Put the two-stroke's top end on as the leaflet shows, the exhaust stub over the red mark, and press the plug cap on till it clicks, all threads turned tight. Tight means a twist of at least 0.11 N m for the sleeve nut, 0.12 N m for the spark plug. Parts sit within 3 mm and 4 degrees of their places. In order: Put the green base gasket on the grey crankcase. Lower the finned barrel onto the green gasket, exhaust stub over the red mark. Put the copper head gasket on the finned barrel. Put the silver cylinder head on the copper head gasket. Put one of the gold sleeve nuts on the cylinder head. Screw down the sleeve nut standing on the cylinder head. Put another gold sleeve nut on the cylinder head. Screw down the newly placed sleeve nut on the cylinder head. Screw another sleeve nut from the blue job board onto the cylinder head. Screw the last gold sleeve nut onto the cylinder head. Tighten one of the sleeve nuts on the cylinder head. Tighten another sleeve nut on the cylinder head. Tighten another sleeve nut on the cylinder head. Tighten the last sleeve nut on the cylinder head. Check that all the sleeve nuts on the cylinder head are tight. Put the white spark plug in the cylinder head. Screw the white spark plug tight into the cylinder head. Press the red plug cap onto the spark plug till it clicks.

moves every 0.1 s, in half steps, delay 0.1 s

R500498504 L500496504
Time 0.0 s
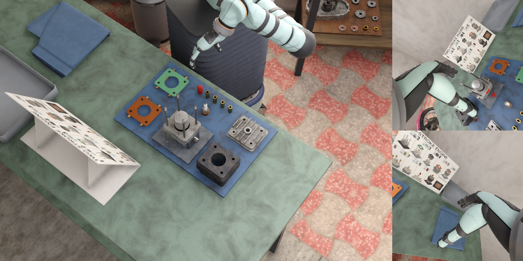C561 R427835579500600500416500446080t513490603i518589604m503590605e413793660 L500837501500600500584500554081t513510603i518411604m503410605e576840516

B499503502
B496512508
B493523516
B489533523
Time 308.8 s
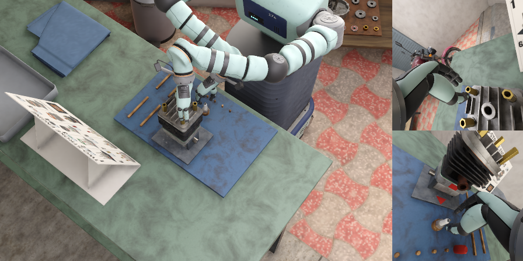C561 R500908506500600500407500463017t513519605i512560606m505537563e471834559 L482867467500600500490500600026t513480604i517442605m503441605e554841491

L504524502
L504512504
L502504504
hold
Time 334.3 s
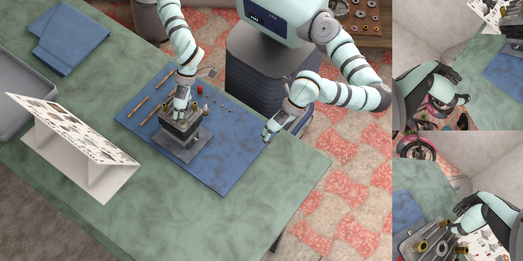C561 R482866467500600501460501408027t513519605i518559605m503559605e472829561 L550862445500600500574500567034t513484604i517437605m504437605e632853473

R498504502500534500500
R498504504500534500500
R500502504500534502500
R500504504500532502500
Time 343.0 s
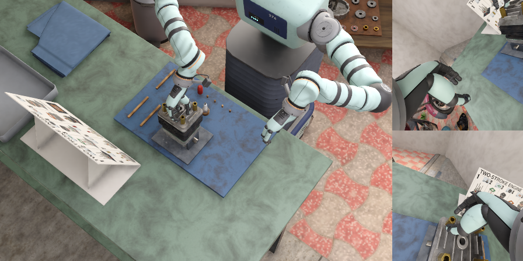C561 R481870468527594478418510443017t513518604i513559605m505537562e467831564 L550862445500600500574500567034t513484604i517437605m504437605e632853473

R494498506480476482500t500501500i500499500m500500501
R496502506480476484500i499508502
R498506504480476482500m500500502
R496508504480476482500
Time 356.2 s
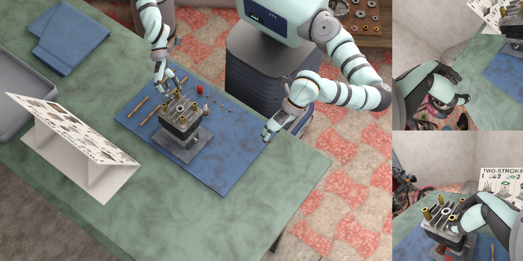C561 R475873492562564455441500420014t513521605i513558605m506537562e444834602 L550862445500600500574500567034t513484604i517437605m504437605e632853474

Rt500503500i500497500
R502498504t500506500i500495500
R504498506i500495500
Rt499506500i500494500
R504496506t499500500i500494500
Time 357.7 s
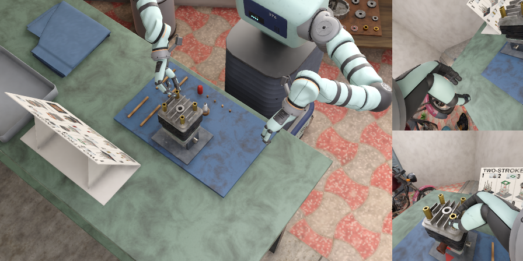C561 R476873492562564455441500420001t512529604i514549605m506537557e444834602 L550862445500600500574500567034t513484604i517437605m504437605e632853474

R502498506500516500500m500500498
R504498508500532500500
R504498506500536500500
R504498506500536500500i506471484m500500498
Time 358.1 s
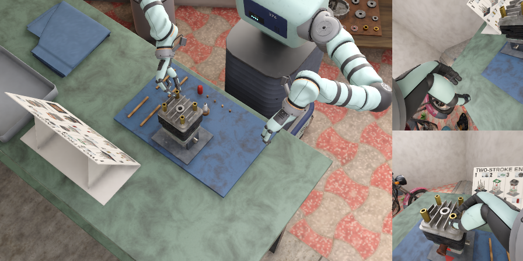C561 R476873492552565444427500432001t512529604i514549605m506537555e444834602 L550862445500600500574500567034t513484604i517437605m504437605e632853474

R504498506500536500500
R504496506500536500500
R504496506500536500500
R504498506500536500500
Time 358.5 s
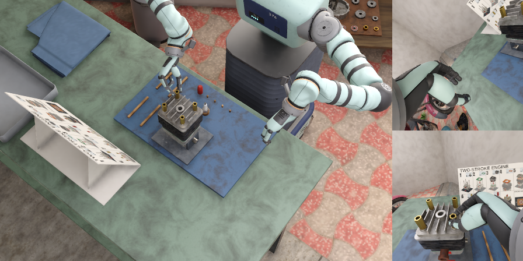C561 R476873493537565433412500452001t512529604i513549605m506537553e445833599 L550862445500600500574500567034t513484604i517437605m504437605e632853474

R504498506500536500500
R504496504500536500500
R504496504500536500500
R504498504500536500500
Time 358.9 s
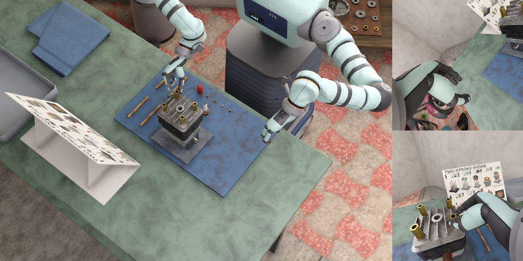C561 R476873493517564425403500478001t512529604i513549605m506537553e450829591 L550862445500600500574500567034t513484604i517437605m504437605e632853474

R504498504500538502500
R504498504500538502500e548468450
R504498504500536500500e554460456
R504496504500536500500e556464458
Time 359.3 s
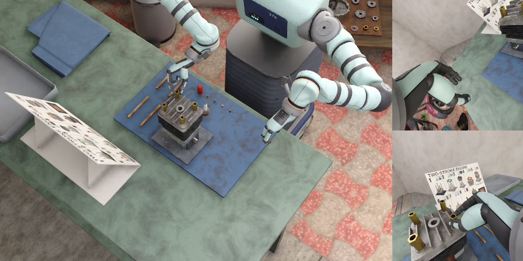C561 R477873493495564423400500506001t512529604i513549605m506537553e458823580 L550862445500600500574500567034t513484604i517437605m504437605e632853474

R504496504500536500500e556474458
R504496502500536500500
R504496502502536500500
R504496502500536500500
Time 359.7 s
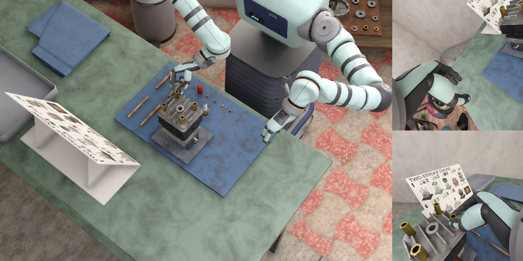C561 R477873493474564428406500533001t512529604i513549605m506537553e470816572 L550862445500600500574500567034t513484604i517437605m504437605e632853474

R504496502500536500500
R504498502500532500500
R502498504500520500500t506530485m500501500
R500496504
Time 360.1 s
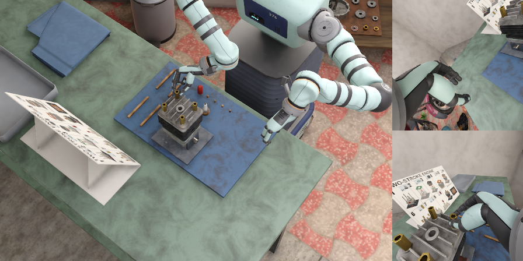C561 R477873493457564437418500557001t512529604i513549605m506537553e481816563 L550862445500600500574500567034t513484604i517437605m504437605e632852474

hold
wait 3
R498496506
hold
hold
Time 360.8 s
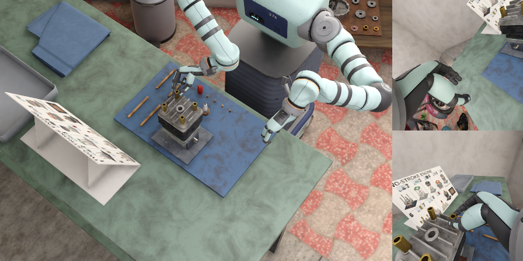C561 R477873493456564437418500557002t512529604i513549605m506538553e481816563 L551862445500600500574500567034t513484604i517437605m504437605e632852474

hold
hold
hold
hold
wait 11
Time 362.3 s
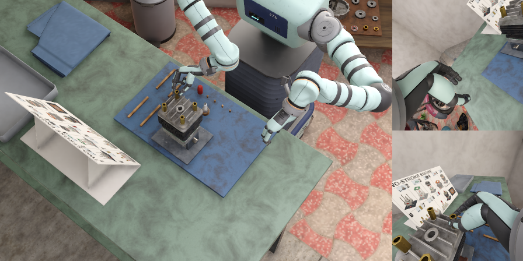C561 R477873493456564437418500557002t513529604i513549605m506538553e481816564 L550862445500600500574500567034t513484604i517437605m504437605e632852474

hold
hold
hold
hold
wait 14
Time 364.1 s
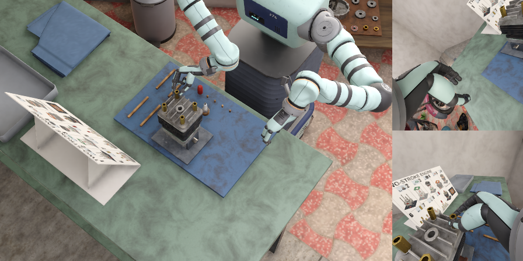C561 R477873493456564437418500557002t513529604i513549605m506538553e481816564 L550862445500600500574500567034t513484604i517437605m504437605e632852474

hold
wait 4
R500496504500514500500
R502496502500528500500
R502496500500532500500t506531484i506473485
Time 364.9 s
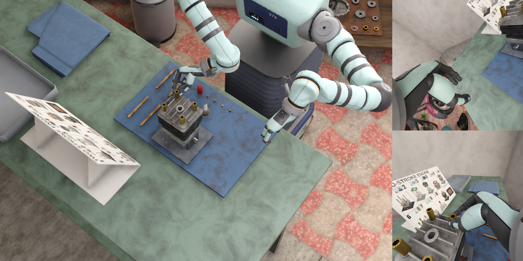C561 R477873493452565441422500563002t513529604i513549605m506538553e482816562 L550862445500600500574500567034t513484604i517437605m504437605e632852474

R502496502498532500500
R502496502498532500500
R502496500500530500500
R502496502500530500500
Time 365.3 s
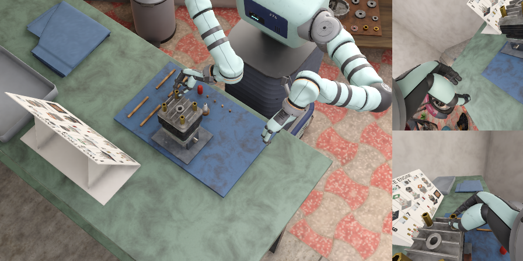C561 R477873493439565454440500580002t513529604i513549605m506538553e491818557 L550862445500600500574500567034t513484604i517437605m504437605e632852474

R500496502500528500500
R500496502500518500500
hold
hold
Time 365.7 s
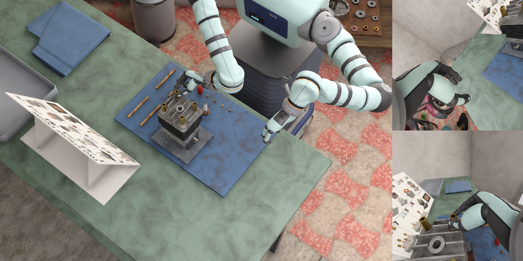C561 R477873492432565465454499589002t513529604i513549605m506538553e498822552 L551862445500600500574500567034t513484604i517437605m504437605e632852474

Rt505529485
Rt502515495i502486495
Rt500499500i500500501
Ri500501500
Rt500499500i500501500
Rt501499500i500502499
Rt501498499i500503499
R500496504t501493499i500507499m500500502
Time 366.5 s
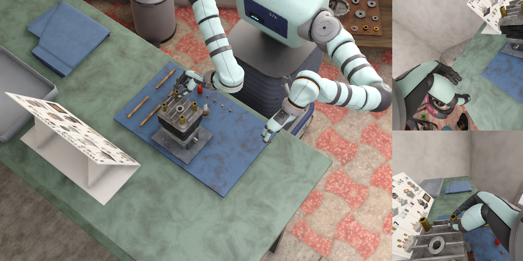C561 R477873492432565465454500589006t512526605i513552606m506538553e498822552 L550862445500600500574500567034t513484604i517437605m504437605e632852474

Ri500505500m500498504
Rt500496500m500497505
Rt500499501m499499506
Rm499500505
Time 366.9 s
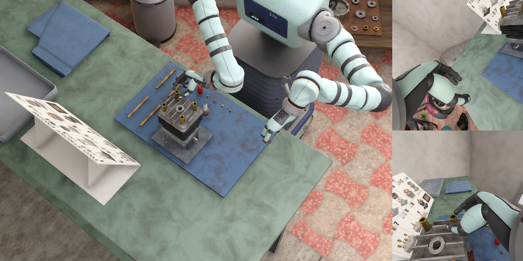C561 R477873493432565465454500589014t513520604i513557605m506536557e498822552 L550862445500600500574500567034t513484604i517437605m504437605e632852474

Rm500501503
Rt500501500m500500502
Rm500501501
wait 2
R500498504498496500500
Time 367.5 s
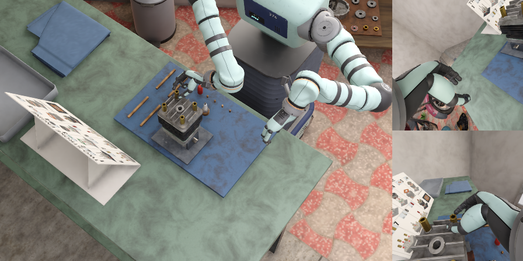C561 R477873492432565465454500589014t513521605i513557605m505537562e498822552 L550862445500600500574500567034t513484604i517437605m504437605e632852474

R498498504498490500500
R498496506500482500500
R498496506500476500500
R498496506500470500500
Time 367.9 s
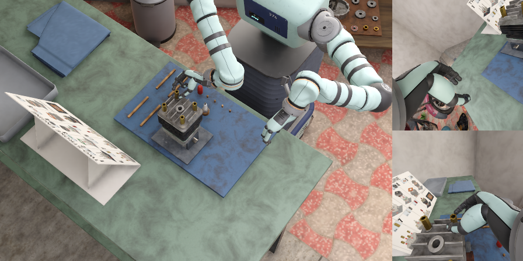C561 R477873493436564458445500583014t513521605i513557605m505537562e493819555 L550862445500600500574500567034t513484604i517437605m504437605e632852474

R498498506500466500500
R498498506500464500500
R496498506500464500500
R496496506500466500500e452500526
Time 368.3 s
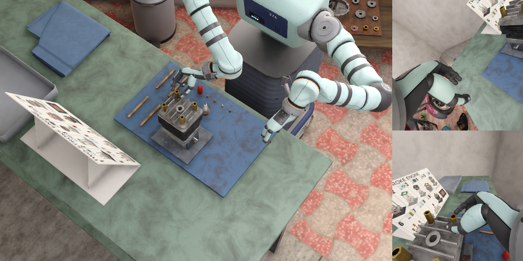C561 R477873493449564443425500566014t513521605i513557605m505537562e485816561 L550862445500600500574500567034t513484604i517437605m504437605e632852474

R496496506500466500500
R496498504500464500500
R496498504500464498500
R496496504500464498500
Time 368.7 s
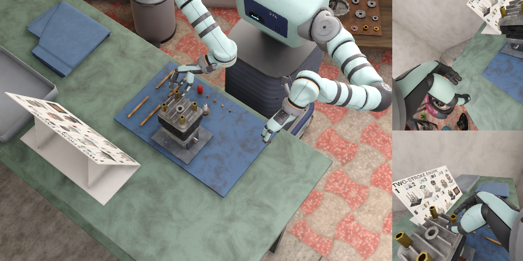C561 R477873493467564431410500543014t513521605i513557605m505537562e474816569 L550862445500600500574500567034t513484604i517437605m504437605e632852474

R496496504498464500500
R494496504498464500500
R494498504500464500500
R496498504500464500500
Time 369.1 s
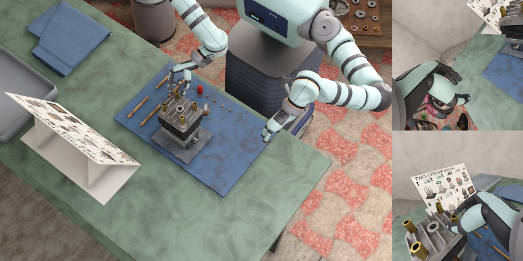C561 R476873492485564425402500520014t513521605i513557605m505537562e467817575 L550862445500600500574500567034t513484604i517437605m504437605e632852474

R496498504500464500500
R496496504500464500500
R496496504500464498500
R494496502498464498500
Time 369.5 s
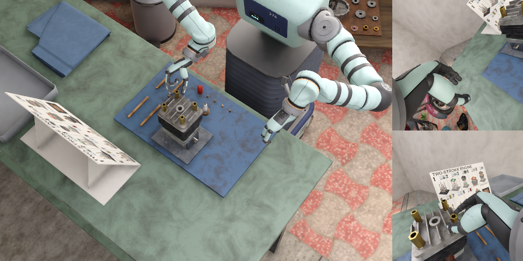C561 R476873493509565424401500488014t513521605i513557605m505537562e455821587 L550862445500600500574500567034t513484604i517437605m504437605e632852474

R494498502498464500500
R496498502500464500500
R496498502500464500500
R496496500498464500500
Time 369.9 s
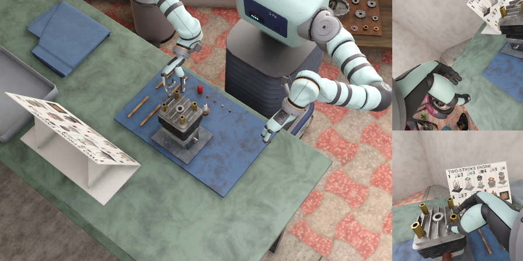C561 R476873492530564429408500462014t513521605i513557605m505537562e449827596 L550862445500600500574500567034t513484604i517437605m504437605e632852474

R496496500498464498500
R496498502500464498500
R496498502500464500500
R498496500500464500500
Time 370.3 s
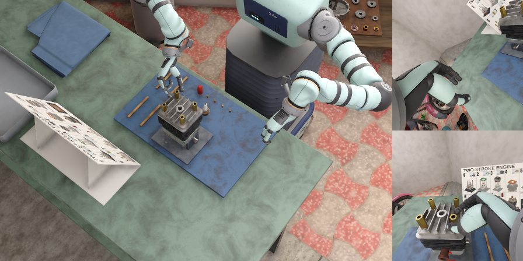C561 R476873492546564439420501441014t513521605i513557605m505537562e446829600 L550862445500600500574500567034t513484604i517437605m504437605e632852474

R500498500500464500500e508482502
R500496500500468500500
R498494500498474500500
R498494500498482500500
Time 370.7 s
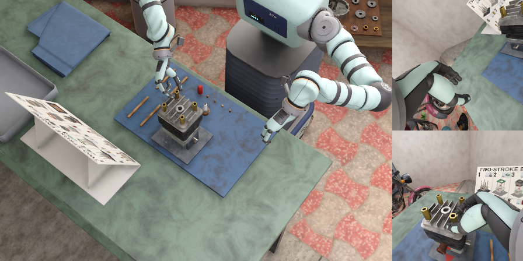C561 R476873492560564453438501421014t513521605i513557605m505537562e447826601 L550862446500600500574500567034t513484604i517437605m504437605e632853474

R500498502500486500500
R502498504500490498500
hold
hold
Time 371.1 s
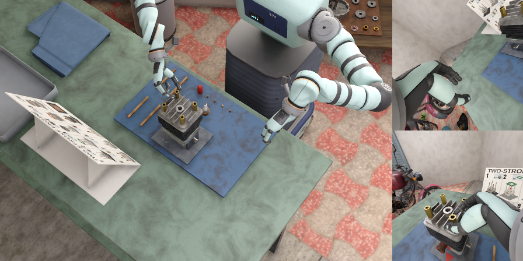C561 R475872492566564460447500415014t513521605i513557605m505537562e446830601 L550862445500600500574500567034t513484604i517437605m504437605e632853474

hold
hold
R502498502
R504500502
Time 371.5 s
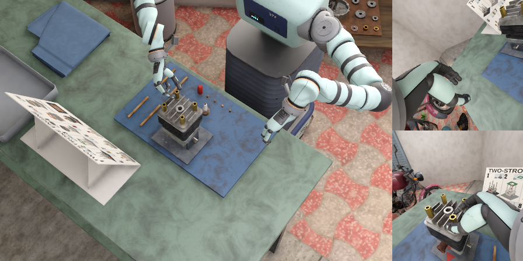C561 R475872492566564460448500415014t513521605i513557605m505537562e446830601 L550862445500600500574500567034t513484604i517437605m504437605e632852474

hold
hold
Rt500501500
Rt500505500i500496500
hold
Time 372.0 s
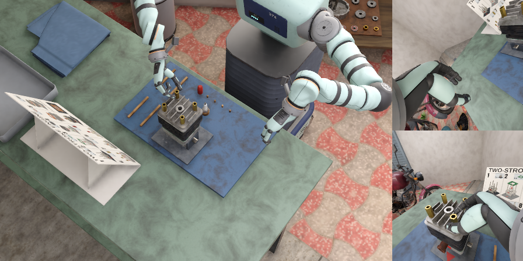C561 R476873492566564460448501415012t513522605i513557605m505537562e446830601 L550862445500600500574500567034t513484604i517437605m504437605e632853474

Rt500505500i500496500
Rt500505500i500495500
Rt500505500
Rt499500500i500495500
